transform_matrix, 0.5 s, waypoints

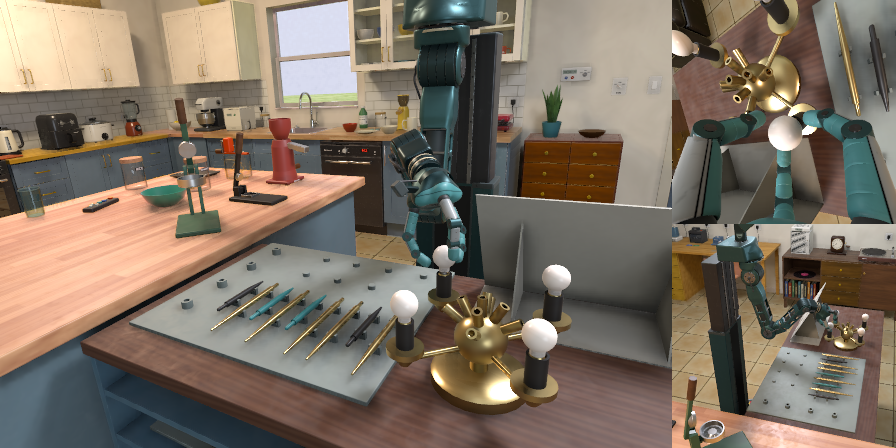R 489 136 173, 37 32 -87, -65 -58 -49, 51, tips 0 -34 152, 30 17 153, -29 17 153. Base. Camera 1202 335 481, -82 -48 -31, -49 87 -6
matrix: 0.660 -0.655 0.369 0.489 -0.752 -0.576 0.322 0.136 0.002 -0.489 -0.872 0.173; gripper: 0.051; thumb: 0.000 -0.034 0.152; index: 0.030 0.017 0.153; middle: -0.029 0.017 0.153
base: 0.000 0.000 0.000

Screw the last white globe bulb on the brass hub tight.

matrix: 0.995 0.081 -0.052 0.491 0.096 -0.863 0.496 0.135 -0.005 -0.499 -0.867 0.173; gripper: 0.053; index: 0.031 0.018 0.153; middle: -0.030 0.017 0.153
